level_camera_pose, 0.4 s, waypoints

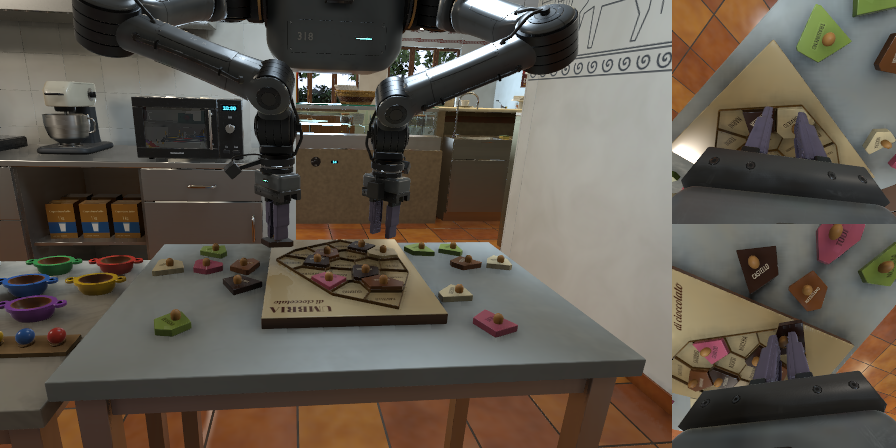R -110 263 796, 0 100 0, -64 0 77, 14. L 113 279 881, -1 100 0, 71 0 -70, 33. Base. Camera 349, 1 29 96, 100 -3 0
R472566449500600500436500577014 L528570470499600500571500430033 B500500500

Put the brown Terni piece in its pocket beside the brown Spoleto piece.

R491566464500600500439500579010 L545570478500600500571500430033
